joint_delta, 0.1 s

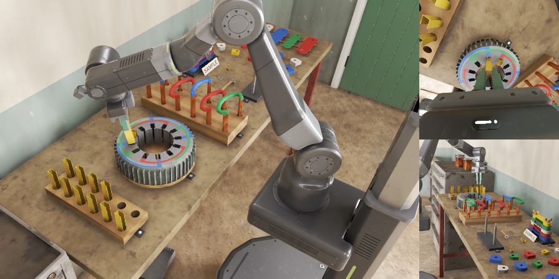R joints -30 40 74 -10 72 -11, 571 180 169, -1 -19 -98, 70 -70 13, 13. Torso joints 431. Base. Camera -65 776 891, 37 -64 -67, -84 -54 5

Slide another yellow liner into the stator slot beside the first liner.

R499503499503496500497 B500500500
